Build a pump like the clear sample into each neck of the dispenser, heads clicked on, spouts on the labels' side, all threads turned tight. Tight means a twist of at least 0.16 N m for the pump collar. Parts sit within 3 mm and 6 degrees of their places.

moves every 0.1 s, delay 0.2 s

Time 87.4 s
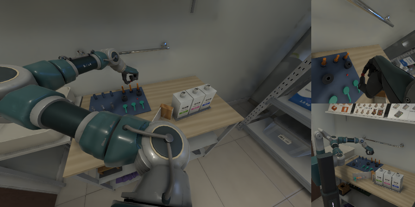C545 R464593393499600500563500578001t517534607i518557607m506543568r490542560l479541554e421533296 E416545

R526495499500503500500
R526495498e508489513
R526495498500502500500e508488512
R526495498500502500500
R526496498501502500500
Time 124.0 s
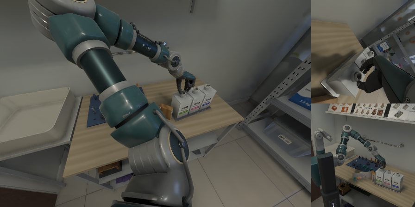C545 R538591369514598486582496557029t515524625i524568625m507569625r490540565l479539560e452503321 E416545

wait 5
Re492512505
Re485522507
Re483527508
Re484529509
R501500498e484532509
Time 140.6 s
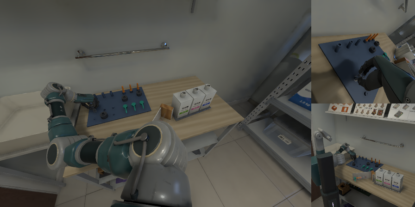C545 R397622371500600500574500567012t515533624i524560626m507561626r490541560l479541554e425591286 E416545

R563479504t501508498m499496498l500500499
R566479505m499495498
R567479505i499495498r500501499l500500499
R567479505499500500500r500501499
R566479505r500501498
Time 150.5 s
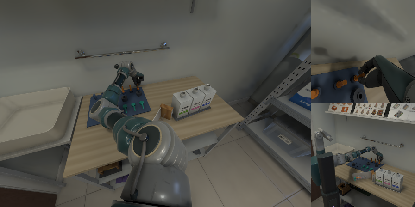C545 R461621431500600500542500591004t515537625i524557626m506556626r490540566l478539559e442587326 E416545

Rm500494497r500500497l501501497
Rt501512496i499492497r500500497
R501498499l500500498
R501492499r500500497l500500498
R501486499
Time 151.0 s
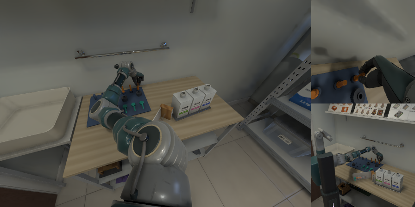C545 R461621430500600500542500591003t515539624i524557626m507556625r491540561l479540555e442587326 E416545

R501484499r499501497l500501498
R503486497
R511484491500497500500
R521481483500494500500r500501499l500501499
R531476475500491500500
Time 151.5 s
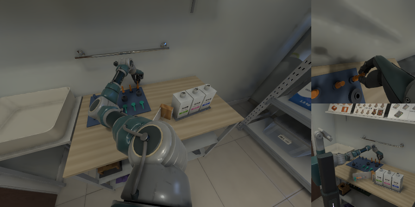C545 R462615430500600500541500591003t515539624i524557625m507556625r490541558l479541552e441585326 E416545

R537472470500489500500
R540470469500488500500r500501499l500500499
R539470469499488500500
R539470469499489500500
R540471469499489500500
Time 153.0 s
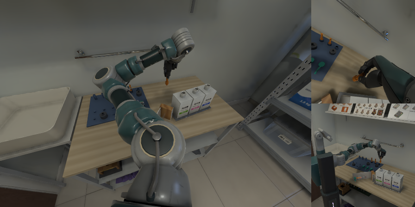C545 R520574383500600500483500599003t515539624i524557625m507556625r490542556l478542551e456552346 E416545

R536500471500490500500e536472512
R526507480500493500500e525481507
R513507490500496499500
hold
Rt502512496r500501500
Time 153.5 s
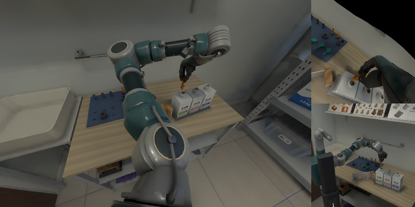C545 R537574370499600501468499595003t515539624i524557625m507556625r490542556l478542551e470537351 E416545

R499499499499500500500
hold
hold
R502505497504500501500e501492499
R503511496507500502500e503486498
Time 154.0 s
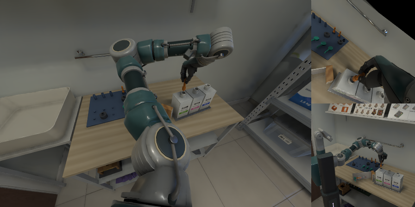C545 R538574369500600500467500594003t516539624i524557625m507556625r490543556l478542551e471537351 E416545

R503513496506500502500e503484497
R502512497e502488497
R501511499501500500500e501492498
R500511499e500493498
R500513499e501489497
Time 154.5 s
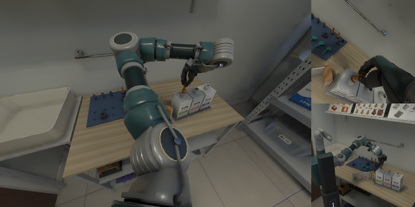C545 R539580369498600507467493594003t516539624i524557625m507556625r490543556l478542551e472531350 E416545

R500514499e502486496
R500509499
hold
hold
hold
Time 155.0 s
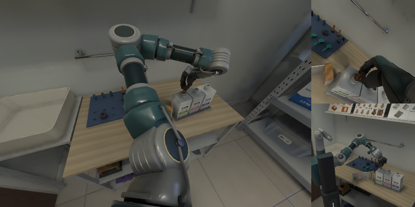C545 R539585369498600507467493594003t516539624i524557625m507556625r490543556l478542551e473526348 E416545

hold
hold
R499500499
hold
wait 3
Rt501506498i499496499m499497499
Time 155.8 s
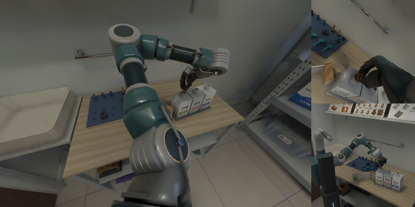C545 R539586369498600507467493594003t516539624i524557625m507556625r490543556l478542551e473526348 E416545

R500499498501501500500t499500500i500499500m500499500
R500499498501502500500t500499500i500501500m500501500
R500499499500502500500t500499500i500502500m501502500
R500500499500502500500t500499500i500503500m500503500
R500497500t500498500i500503500m500503500
R497486501500500500500t500491500i499508500m500509500r500498503l500499503e495494496
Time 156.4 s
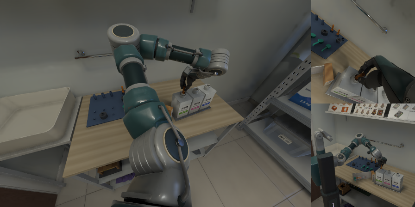C545 R538585369498600507469493595007t516537625i525559626m507558626r490543556l478542551e472526348 E416545

R490475505499498500500i499506500m500507500r500497504e490481488
R475477514499501499500r500498507l501498506e473479479
R460486523499505499500l500499503
R451498528499507499500r500500504l500500503
R449505529499507500500l500500502
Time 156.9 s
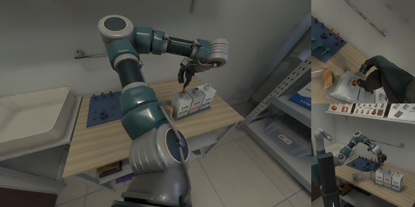C545 R529578375499600506472494596023t515528625i524566626m507566626r490540563l478540556e461520340 E416545

R451510529500507500500r500500502
R452513529500508500500
R453516528500508500500l501500501
R453517528499507500500e471525481
R454518527499507500500e475526483
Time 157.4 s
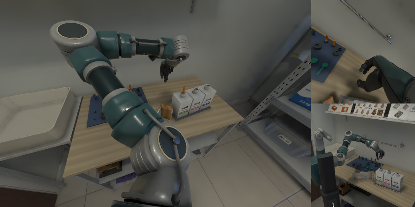C545 R506582389499600505484495599024t515528625i524566626m507567626r490540566l478540558e441525326 E416545

R454519527500507500500l500499501e479523484
R454519527500508500500e483519486
R455520527500508500500
R455521527499507500500
R455522527499507500500
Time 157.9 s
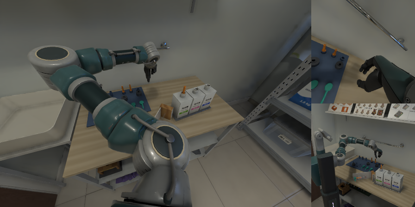C545 R480593405500600503499497600024t515528625i524566626m507567626r490540566l479539560e430537318 E416545

R456522527500508500500
R456523526500508500500
R456523525500507500500e501524506
R459522524500507501500
R470521518500505501500
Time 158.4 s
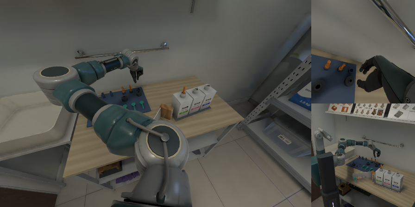C545 R459604418501600501510499599024t515528625i524566626m507567626r490540566l479539560e428549318 E416545

R483520510500503501500
R493512504
hold
hold
hold
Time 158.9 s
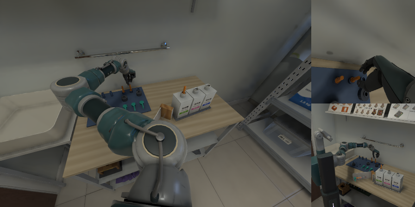C545 R447614426500600500517500599024t515528625i524566626m507567626r490540566l479539560e430556320 E416545

hold
hold
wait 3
R502507498500501500500t500506500i500493500m500494500
R503515498
R503518498t499506500i500493500m500494500
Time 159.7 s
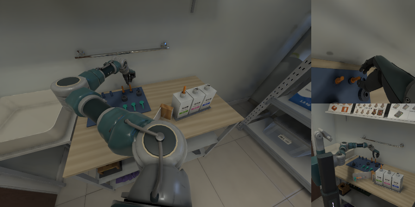C545 R447615426500600500517500598017t516531625i524563626m507563626r490540566l479539560e429556320 E416545

R502514498t499506499i500493499m500494499
R501508498t500506500i500493500m500494500
Rt500505500i500494500m500495500
Rt501503499i499499499m499499499
Rt501508497i499497498m499498498r500500498l500501499
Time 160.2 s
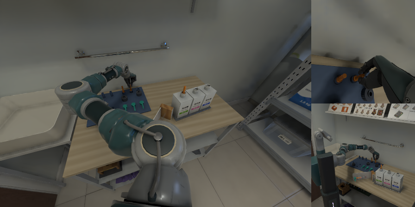C545 R448620425500600500517500598005t515536625i524555626m507557626r490540566l479539560e430560320 E416545

Rt502513495i498496497m499496497r500500497l501500497
Ri498494497m500495497l501501497
Rt501512496i498493498m500493498r500500497
Rr500500497l501500498
R501496499m500493497r500500497l500500498
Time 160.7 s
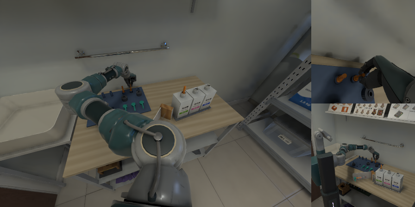C545 R448621425500600500517500598003t515538624i523555625m506557625r490540563l479540557e430560320 E416545

R502484498i499493497r500500497l500500498e501492503
R506469497e499482501
R516454492r500501497l500501498e499472498
R528448488e500470498
R540448483e502469499
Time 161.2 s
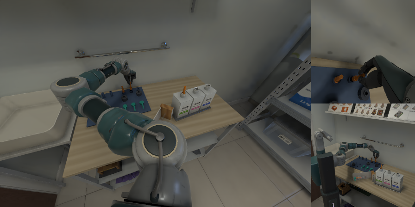C545 R452607423500600500517500598002t515538624i524554625m507556625r491541558l479540553e429553319 E416545

R547453480r499501499l500501498e504468499
R552459478e507470502
R556464477e510472505
R559470476r500501499e513474508
R561474474e516475511
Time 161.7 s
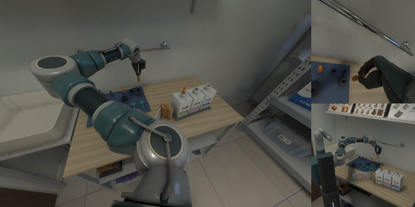C545 R474587414500600500517500598002t515538624i524554625m507556625r490542557l478542551e431536319 E416545

R562478474e518478513
R563481474500501499500e522479516
R564484473
R564486472
R564489473
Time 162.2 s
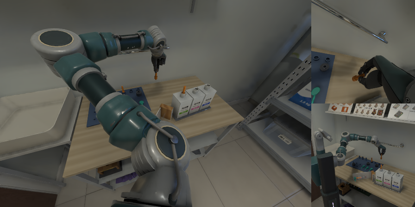C545 R506576401500600501518499598002t515538624i524554625m507556625r490542556l478542551e441523325 E416545

R565492473
R565495473
R565497472
R562500473
R557502475
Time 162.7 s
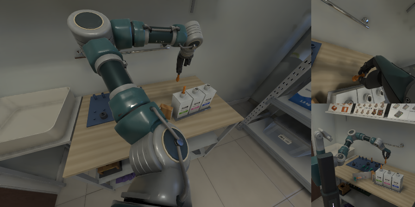C545 R539572387500600500518500598002t515538624i524554625m507556625r490542556l478542551e460518338 E416545

R545505481500501500500
R532506486
R516504492500500500500
hold
hold
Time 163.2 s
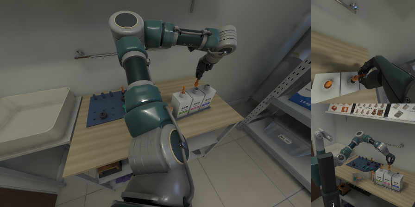C545 R559574378500600500518500598002t515538624i524554625m507556625r490542556l478542551e478520347 E416545

R499499499
hold
hold
R500507498502500498500
R500514498503500496500
R499516498
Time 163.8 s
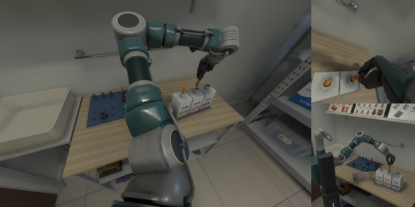C545 R559574378500600500518499598002t515538624i524554625m507556625r490542556l478542551e478520347 E416545

R499514499501500499500
R500516499t500512496r500501500e503500501
R500517498
R500511499
R500504499
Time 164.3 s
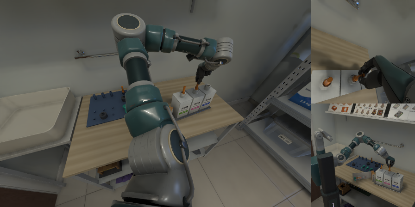C545 R559583378504600503518496598002t515538624i524554625m507556625r490543556l478542551e478520347 E416545

hold
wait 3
R499499499
hold
hold
hold
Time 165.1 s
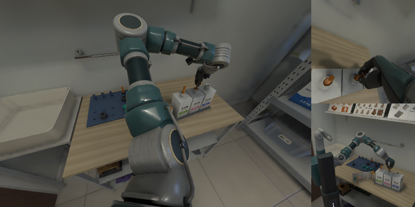C545 R559585378504600503518496598002t515538624i524554625m507556625r490543556l478542551e478520347 E416545

R499500499500501500500t500506498i499497499m500497499
Rt501500500i500499500m500499500
R500499499500502500500t500499500i500501500m500501500
Rt500499500i500502500m500502500
R500499499500502500500t500498500i500502500m500503500
R499497499t500498500i500503500m500503500
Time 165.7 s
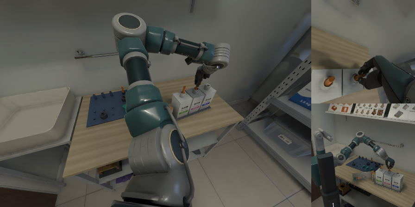C545 R559585378504600503521496598006t515536624i524556625m507558625r490543556l478542551e477520347 E416545

R494488500500499500500t500492500i500510500m500508500r500498503l500499503
R486479503500498500500r500497504
R467484510i499506500m500504500r500498507l501498506
R447496517500501500500
R436506520500503500500r500500504l500500503
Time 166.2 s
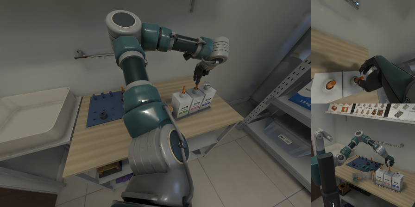C545 R552579380503600503520497598023t515528624i524566625m507566625r490540561l478540555e470518344 E416545

R433511521500504500500r500500502l500500502
R434514520499504501500r500500502l500500502e454506470
R435515520499503501500e460508470
R436516520500503501500e464512472
R436517520500504501500e468517474
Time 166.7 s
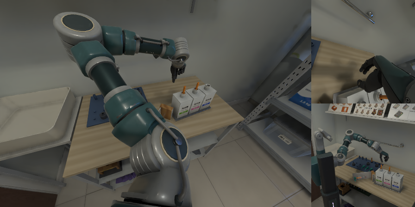C545 R519585392503600502526498597024t515527624i523566625m507566625r490540565l478539559e445519328 E416545

R437518521500504501500e472519477
R437519520500503501500e476521480
R437519520500503501500e479523483
R437519520500504501500e481526485
R437519520500504501500
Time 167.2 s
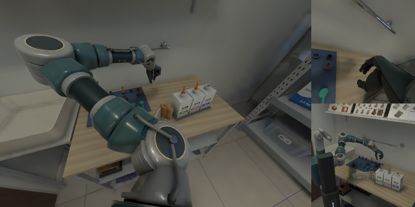C545 R486595403502600501532498595024t515527624i523566625m507566625r490540566l478539559e431529315 E416545

R438520519500504501500
R438521519500504501500
R438521519500504501500
R441521518500503501500e500534507
R447519517500503501500e503529511
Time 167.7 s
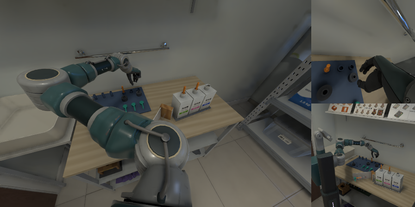C545 R450607415502600500539499592024t515527624i523566625m507566625r490540566l478539559e424548311 E416545

R458515514500503501500
R470510509501502501500
R485505504501501501500
hold
hold
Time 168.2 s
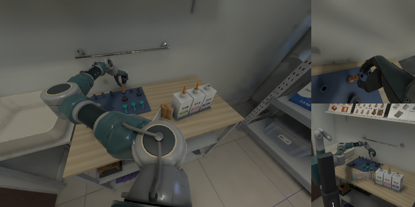C545 R433614421501600500542500591024t515527624i523566625m507566625r490540566l478539559e426559314 E416545

R501499499
R500500499t500503500i500497500m500497500
R501507499t500506500i500495500m500495500
R502514498i500495500m500495500
R502516498t500505500i500494500m500494500
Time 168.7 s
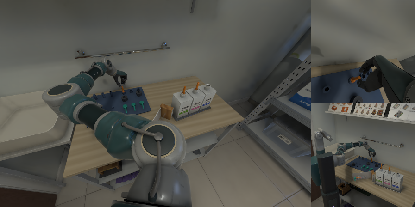C545 R433615421500600500542500591018t515530625i523563626m507563625r490540566l478539559e426559314 E416545

R501514499t500505500i500494500m500494500
R501508499500500501500t500505500i500494500m500494500
Rt500505500i500494500m500494500
Rt500503499i500498499m500498499
Rt501508497i499497498m499497498r500500499l500500499
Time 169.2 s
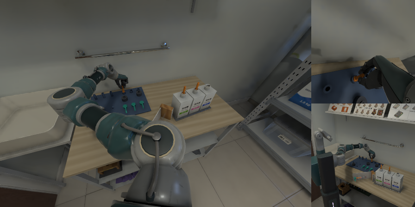C545 R433621421500600500542500591005t515535625i524556626m507556626r490540566l478539559e426563315 E416545

Rt502514495i499496498m499496497r500500497l501500497
Rt502514495i499494498m499494497
Ri498493498r500500497l501501497
Rt501512496i498492497r500500497
Rl500500498
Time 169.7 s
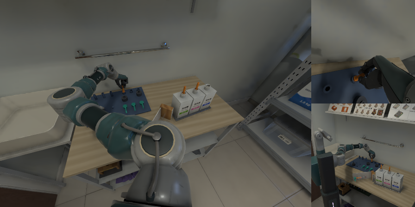C545 R433621421500600500542500591002t515538624i524556626m506555625r490540562l479540556e426563315 E416545

Rr500500497l500500498
hold
Rr500501497l500501498
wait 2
R501492498r499501499l500501499
R501485498e500491501
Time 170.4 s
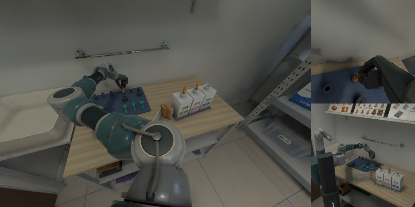C545 R433621421500600500542500591002t515538624i524556626m506555625r490541557l479541552e426563315 E416545

R502483498e500490501
R503484499i498492497r500501499l500500499e502492503
R511480497e500489500
R522475495e499484498
R535471491e499477497
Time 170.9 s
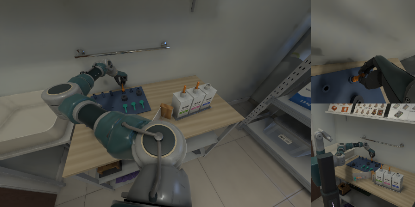C545 R434615420500600500542500591002t515538624i524555626m506555625r490542556l478542551e426558314 E416545

R544466490e501472500
R550470488e503472501
R552472488e506473505
R553475488e508473506
R554477488e510474508
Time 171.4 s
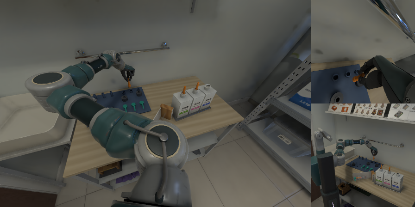C545 R457598415499600500542500591002t515538624i524555626m506555625r490543556l478542551e426543313 E416545

R554479488e513475511
R555480488e515476512
R556482487500501500500e518476514
R556483487e520477516
R556484487e522479517
